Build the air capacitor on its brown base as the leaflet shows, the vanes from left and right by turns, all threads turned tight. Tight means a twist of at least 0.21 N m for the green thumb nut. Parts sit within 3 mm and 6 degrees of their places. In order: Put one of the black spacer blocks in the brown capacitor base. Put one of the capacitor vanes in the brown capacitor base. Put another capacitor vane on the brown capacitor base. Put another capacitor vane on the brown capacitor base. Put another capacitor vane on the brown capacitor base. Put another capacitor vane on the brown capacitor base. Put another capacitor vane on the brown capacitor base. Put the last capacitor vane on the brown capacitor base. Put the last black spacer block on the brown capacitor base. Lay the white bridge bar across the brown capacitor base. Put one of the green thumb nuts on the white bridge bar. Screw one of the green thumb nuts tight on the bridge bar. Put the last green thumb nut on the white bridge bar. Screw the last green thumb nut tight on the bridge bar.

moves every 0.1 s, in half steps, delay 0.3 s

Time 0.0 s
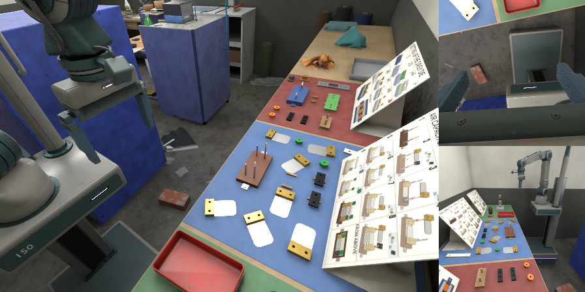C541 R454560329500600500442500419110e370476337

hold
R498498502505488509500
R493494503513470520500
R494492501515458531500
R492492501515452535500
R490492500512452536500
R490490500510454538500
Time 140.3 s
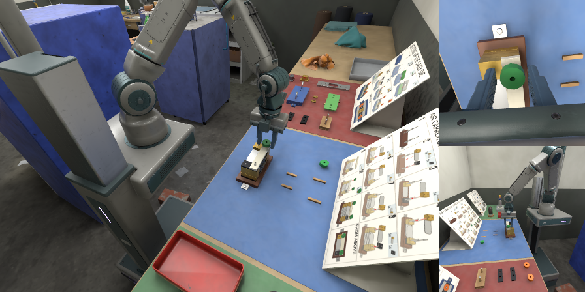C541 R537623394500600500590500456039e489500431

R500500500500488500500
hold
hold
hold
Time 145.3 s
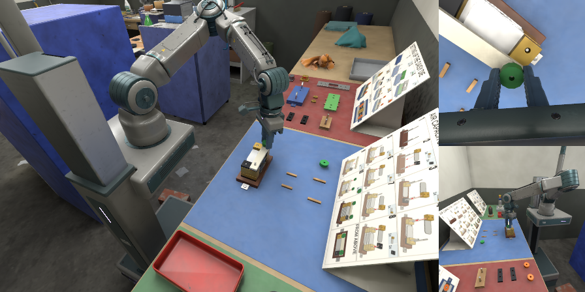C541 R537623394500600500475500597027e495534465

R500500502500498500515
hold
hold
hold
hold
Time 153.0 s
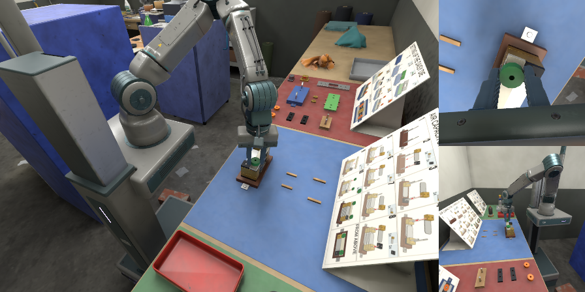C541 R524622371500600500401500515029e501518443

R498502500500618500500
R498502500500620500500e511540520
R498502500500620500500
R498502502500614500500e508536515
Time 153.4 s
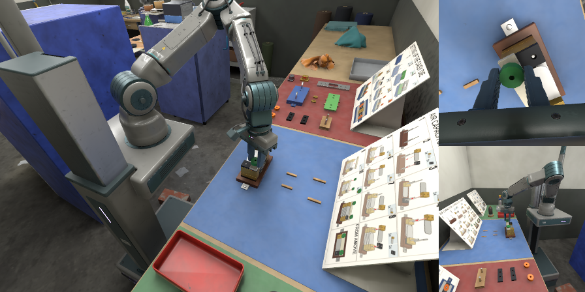C541 R524622371500600500448500585029e503527448

R498502502500596500500
R498502502500574500500
R498502502500550498500e503516509
R498502502500530500510
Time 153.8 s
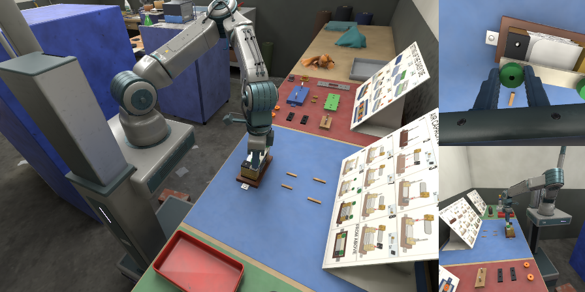C541 R524622371500600500531500595029e505534452

R500502502502514500500
hold
R500500500
R500500500500492500500
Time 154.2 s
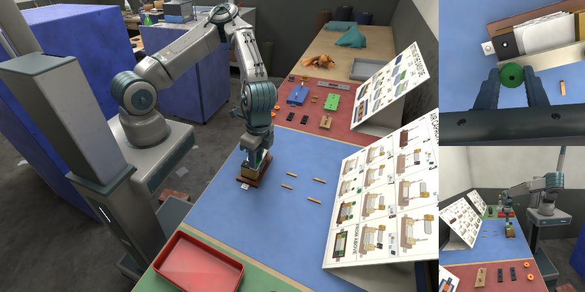C541 R524622371500600500566500575038e506538453

R500500500498450500500
R500500500498406500500e493476493
R498500500500384502500
R500498500500380502500e492468485
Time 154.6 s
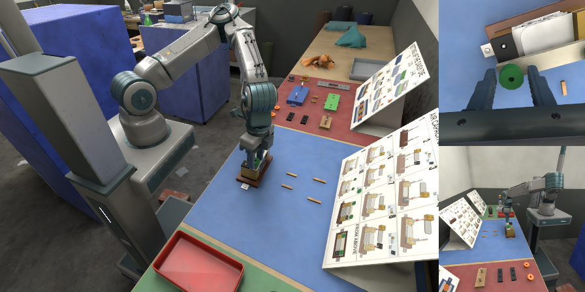C541 R524623371500600500566500575039e506537453

R500498500500378500500
R500500500500378500500e491464482
R500500500500380500500
R500500500498380500500e487462480
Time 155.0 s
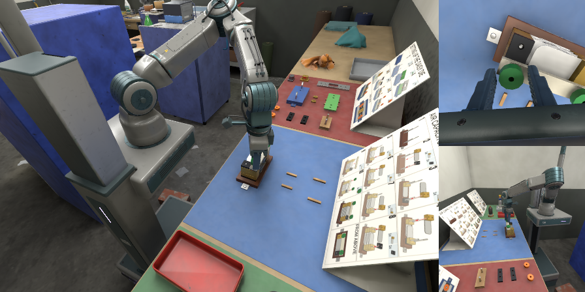C541 R524623371499600500494500600039e505531451

R498500500498380500500
R498500500500380500500e488464474
R500500498500378502500
R500500500500378502500
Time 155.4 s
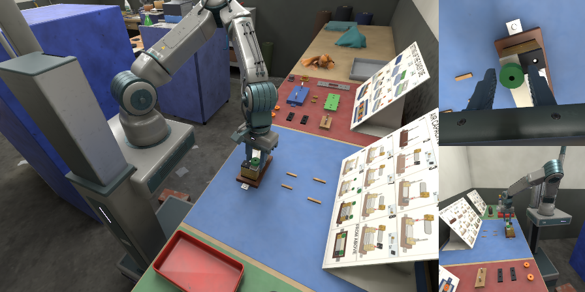C541 R524623371500600500418500558039e502523446

R500498500500380500500e485460465
R500498500500380500500
R500500500498380500500
R500500500498380500500e482462459
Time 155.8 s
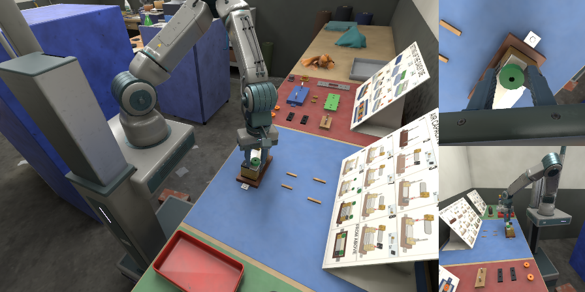C541 R524623371500600500404500472039e499514440

R498500500500380502500
R500500500500378502500
R500500498500378500500e481470456
R500500498500380500500
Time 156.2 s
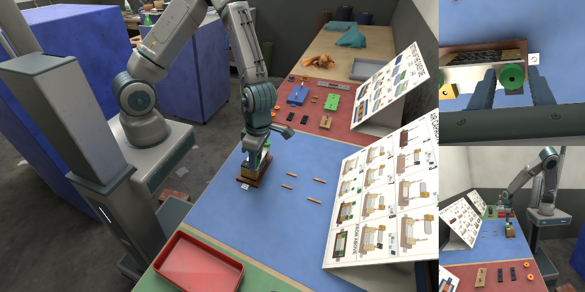C541 R524623371501600500461500408039e496506431

R500500502500380500500
R500498500500384500500
R498498500498402500500e487482468
R500500500498424500500
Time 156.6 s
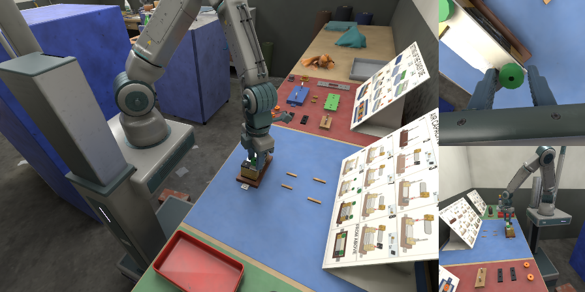C541 R524623371500600500547500412039e492499421

R500502502500450500500
R500500500500472500475
R500498500500488500500
hold
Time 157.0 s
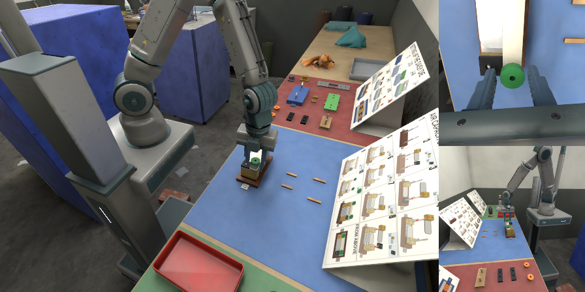C541 R524622371500600500594500466039e489495414

hold
hold
hold
R500500502500548500500
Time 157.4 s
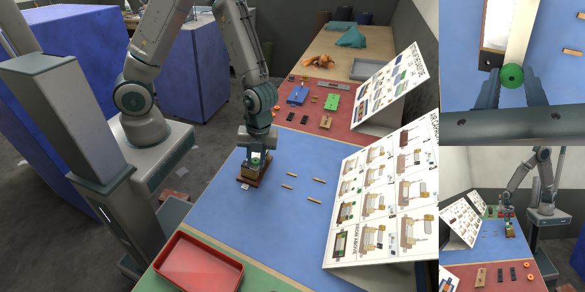C541 R524623371500600500598500479027e488494412

R500500502502594500500e514518537
R500500502502612500500
R500500502500614500500
R500500502500614500500e519526546
R500500500502614498500
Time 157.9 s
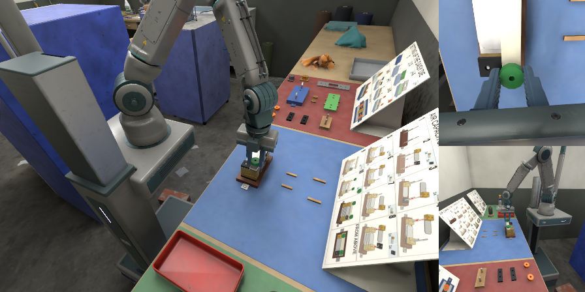C541 R524623371500600500585500448027e489496416

R500500500500614498500e519532546
R502500500500614500500
R502500500500614500500
R502500500500614498500e518536539
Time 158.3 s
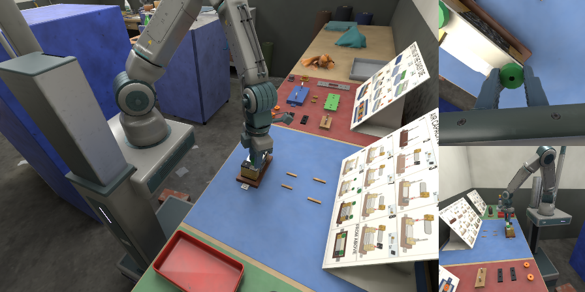C541 R524623371500600500518500402027e493501425

R502500500500612498500
R500500500500612498500e516538537
R500500498500614498500
R500500498500614498500
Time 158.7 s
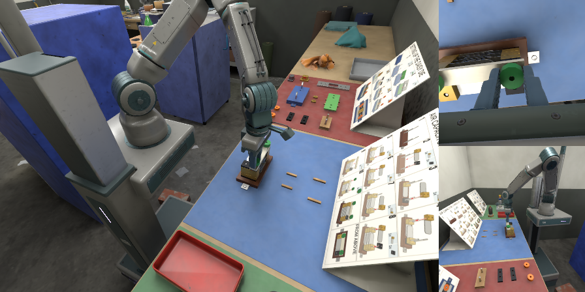C541 R524623371500600500439500421027e497509435

R500500498500614498500e513540530
R500500500500614498500
R500500500500614498500
R500500500500614498500e510536524
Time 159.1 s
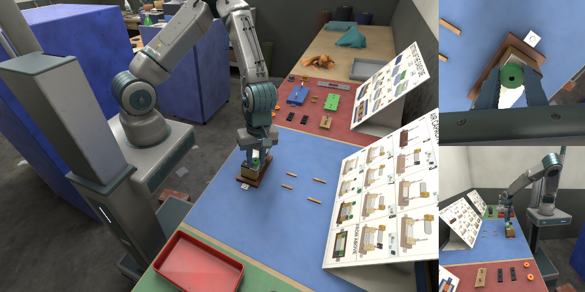C541 R524623372500600500400500493027e500517442

R498500500500614498500
R498500500500614500500e511538522
R498500500500614500500
R498500500500610500500e509536518
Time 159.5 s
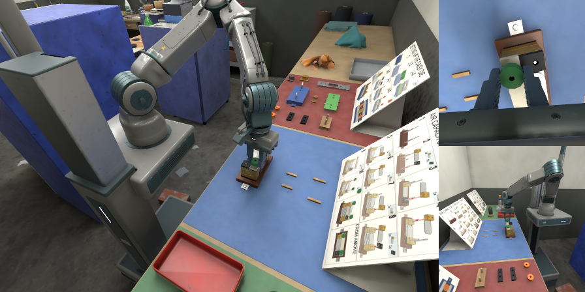C541 R524623371500600500428500570027e503525447

R498500502500594500500
R498500502500572500500
R498500502500546500500
R498500502500526500512
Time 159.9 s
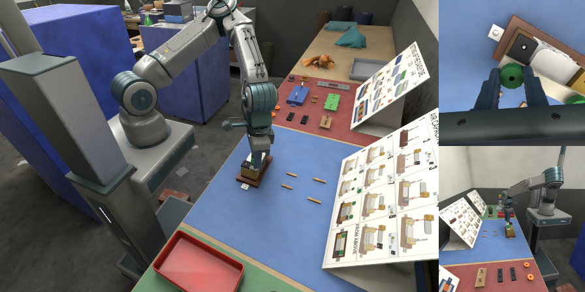C541 R524623371500600500503500600027e505533451

R498500502500512500500
R498500502500504500500
R500500500
R500500500500492500500
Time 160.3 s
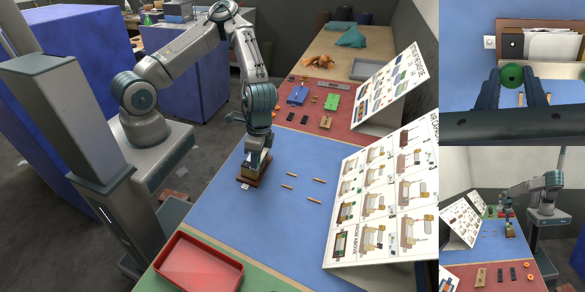C541 R524623371500600500540500591038e506535452

R500500500500450500500e499490496
R500498500500406500500
R500498498500384500500e492468485
R500500498500380500500
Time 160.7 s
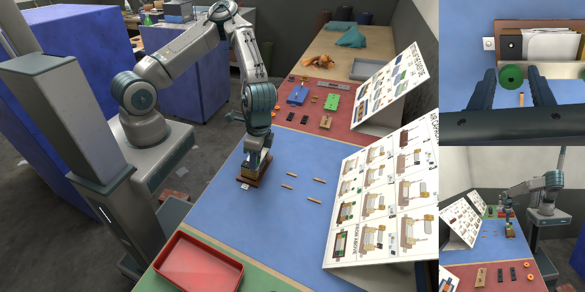C541 R524623371500600500540500592039e506535452

R500500500498378500500e491466482
R500500500498378500500
R498500500498378502500
R498500500500380502500e488462476
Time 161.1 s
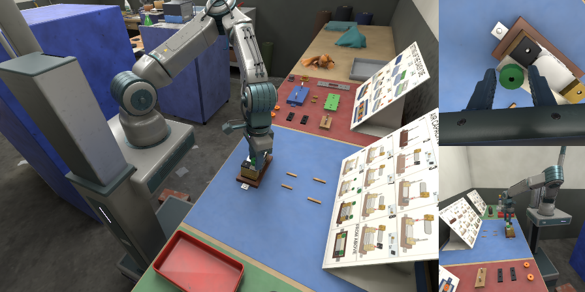C541 R524623371500600500465500594039e504529449

R500498500500380502500
R500498500500380500500e486462472
R500500500500378500500
R498500500500378500500
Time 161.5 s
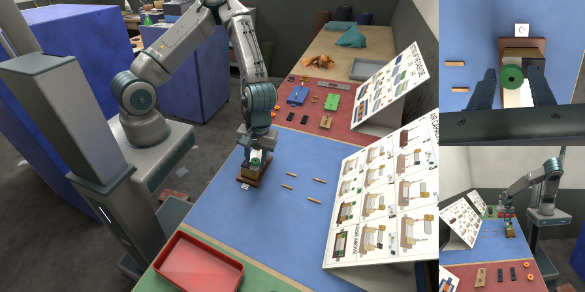C541 R524623371500600500405500531039e502521445

R500498500500380500500e484462463
R500498500498380500500
R500500500498380502500
R500500498500380502500e485466457
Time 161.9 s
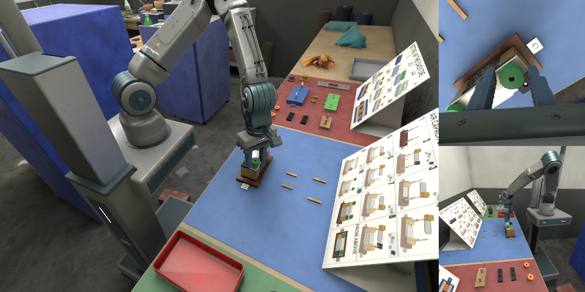C541 R524623371500600500417500445039e498512437

R500500498500380500500
R500500500500378500500
R498500500498378500500e482472459
R500500500498380500500
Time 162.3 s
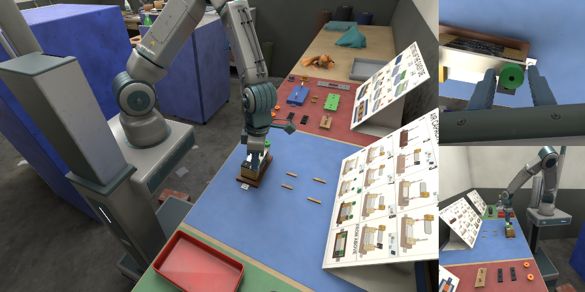C541 R524623371500600500490500400039e495504429

R500500502500380502500
R500498500500384500500
R500498498500402500500e485484467
R500500500500426500500
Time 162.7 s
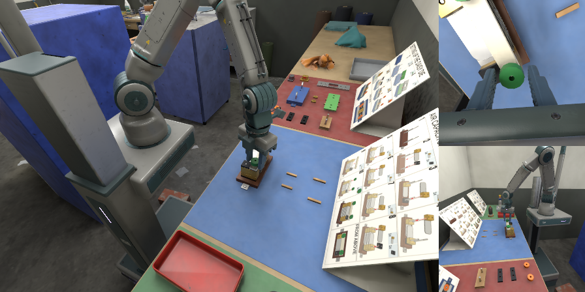C541 R524623371500600500572500430039e491498419

R500500502500450500500
R500500500500472500475
R498500500500488500500
R498500500
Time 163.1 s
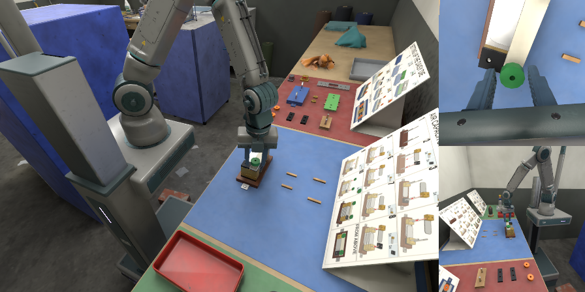C541 R524623371500600500600500496039e488494411

hold
hold
hold
R498500500500550500500
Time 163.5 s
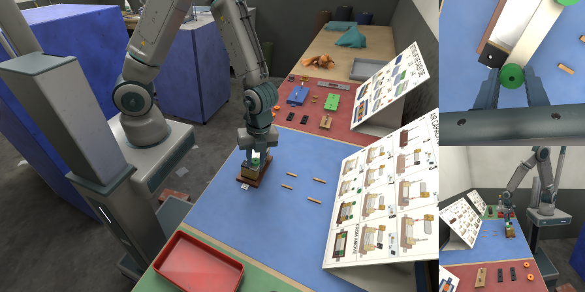C541 R524623371500600500600500509029e487494409

R498500500500598500500e514514539
R498500500500618500500
R498500500500622500500
R500500500500622500500e518526550
R500500500500620500500
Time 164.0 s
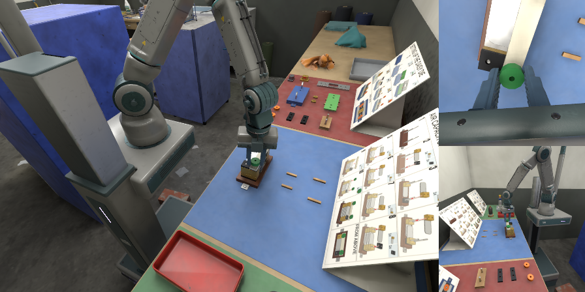C541 R524623371500600500597500475029e488495413

R500500500500620500500e520530550
R500500500500620498500
R500500500500620498500e521536548
R500500500500620500500
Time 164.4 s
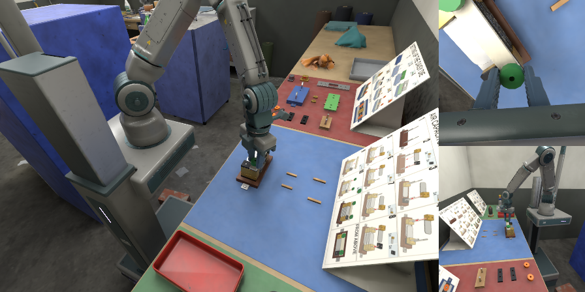C541 R524623371500600500542500409029e492500423

R500500500500620500500
R500500500500620498500e518540541
R500500500500620498500
R500500500500620500500e517542535
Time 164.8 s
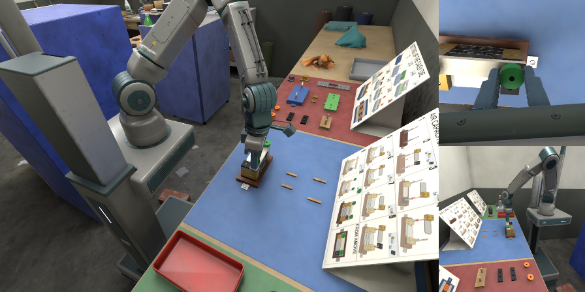C541 R524623371500600500456500410029e496507433

R500500500500620498500
R500500500500618498500e513542530
R500500500500618498500
R500500500500620498500e512540526
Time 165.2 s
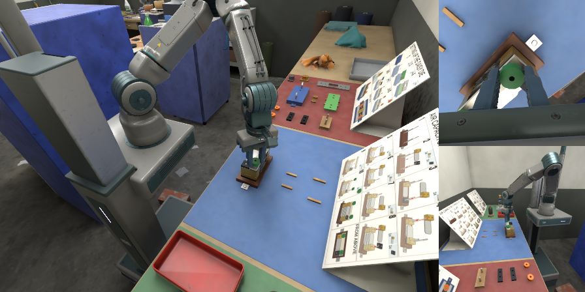C541 R524623371500600500402500478029e500516441

R500500500500620498500
R500500500500620498500e511538522
R500500500500620498500
R500500502500616500500e509538518
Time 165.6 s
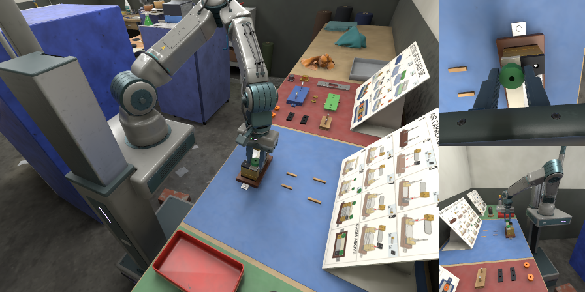C541 R524623371500600500421500561029e503525447

R500500502500598500500
R500500502500574500500
R500500502500550500500
R500500502500530500510
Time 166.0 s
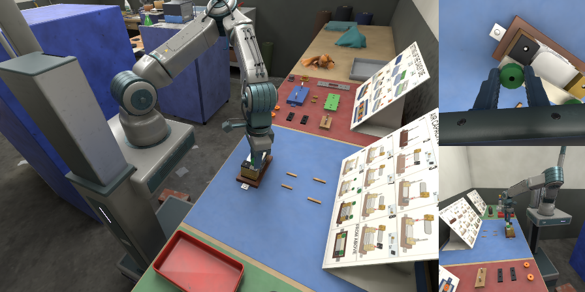C541 R524623371500600500496500600029e505532451

Re501508504
hold
R498500498500500500500
R498500498500492500500
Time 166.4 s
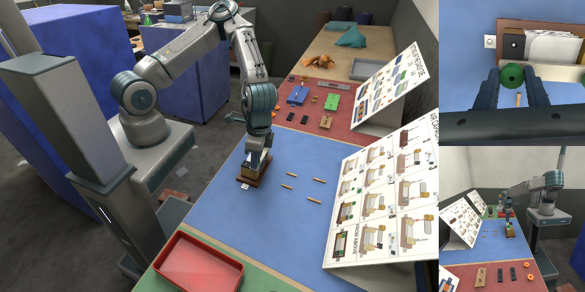C541 R524623371499600500536500593039e506535452

R500500500500450500500
R500498500500406500500e493474491
R500498500500384500500
R500500500500380500500e490466484
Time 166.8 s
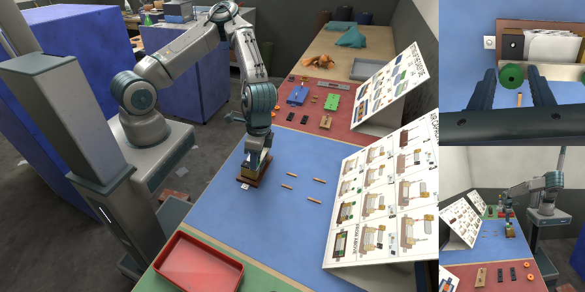C541 R524623371500600500536500593039e506536453

R500500500500378500500
R500500500498378500500e489462480
R500498500498380500500
R500500500500380502500e488460476
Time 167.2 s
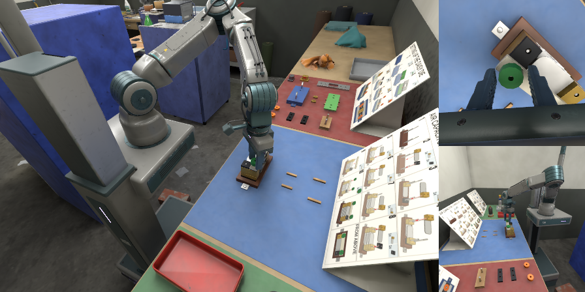C541 R524623371500600500460500592039e504529450

R498500498500380502500e488464474
R500498498500380500500
R500498500500378500500e485460469
R498500500500378500500
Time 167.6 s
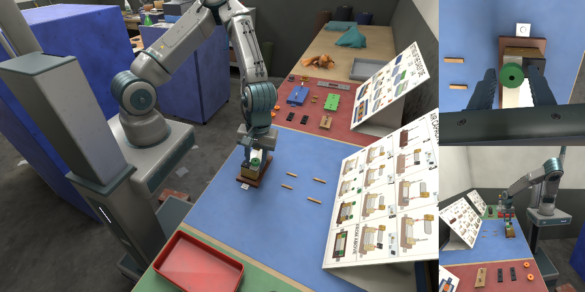C541 R524623372500600500404500526039e502521445

R500500502498380500500
R500498500498380500500e484462463
R498500500500380502500
R500500500500380502500
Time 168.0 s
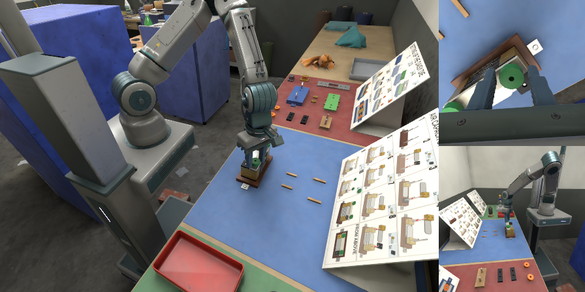C541 R524623371500600500419500441039e499512438

R500500498500380500500e481466456
R500498500500378500500
R500500500498378500500
R500500500498380500500e481474456
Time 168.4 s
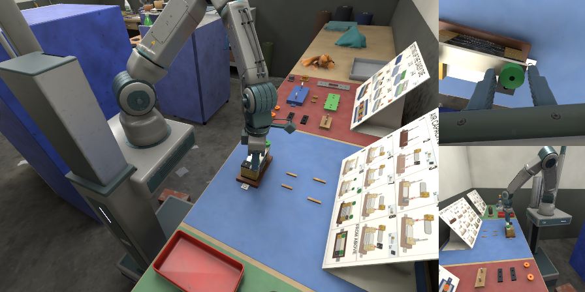C541 R524623371500600500495500400039e495504428

R498500500500380500500
R500498502500384500500
R500498498500402500500e487484468
R500500500500424500500
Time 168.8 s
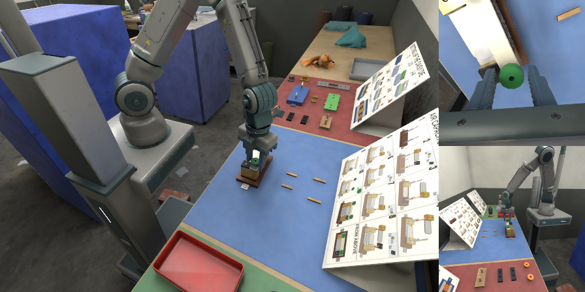C541 R524623371500600500575500434039e491498419

R500500502500450500500
R500500500500472500475
R500500500500488500500
R498500500
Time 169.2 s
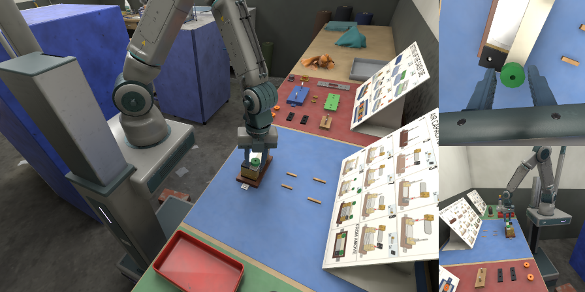C541 R524623371500600501600500501039e488494411

hold
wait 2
R498500500500550500500
R498500500500598500500
R498500500500618500500e519520548
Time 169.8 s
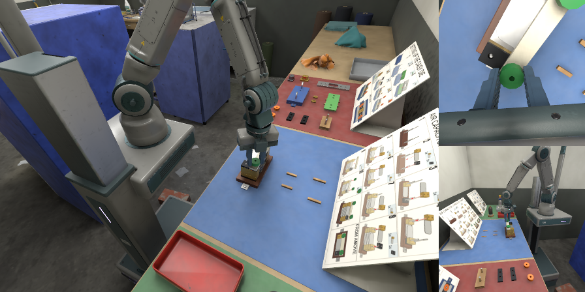C541 R524622371500600500599500514028e487494410

R498500500500620500500
R498500500500620500500
R498500500500620500500e520528550
R498500500500620500500
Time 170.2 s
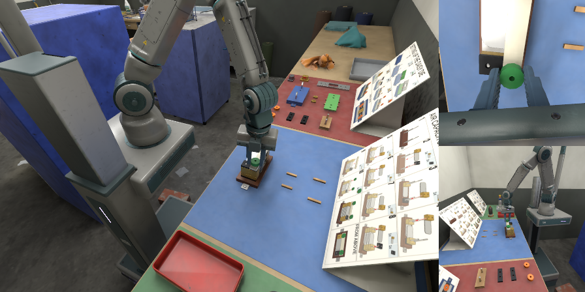C541 R524623371500600501591500459028e489496415

R498500500500620500500
R498500500500620500500e520538550
R498500500500620500500
R500500500500618500500e519542546
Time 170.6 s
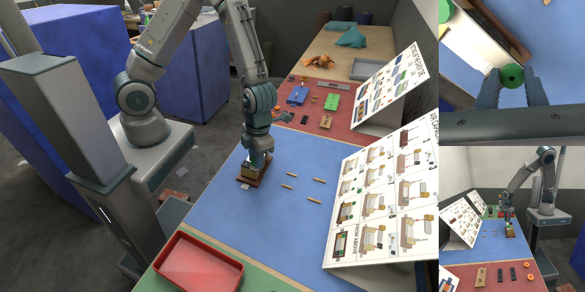C541 R524623371500600500526500403028e493501425

R500500500502618500500
R500500500502618500500e518544539
R500500500500620500500
R500500500500620500500
